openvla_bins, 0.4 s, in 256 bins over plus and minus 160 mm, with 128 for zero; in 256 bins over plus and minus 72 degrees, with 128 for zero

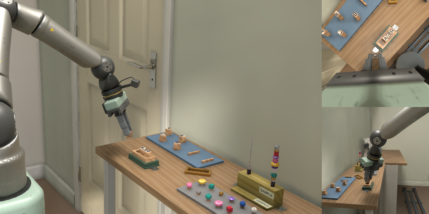R -110 78 1534, 34 91 22, -17 29 -94, 17. Camera 622, 3 -95 -30

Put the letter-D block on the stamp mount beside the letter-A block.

148 135 114 126 177 143 28
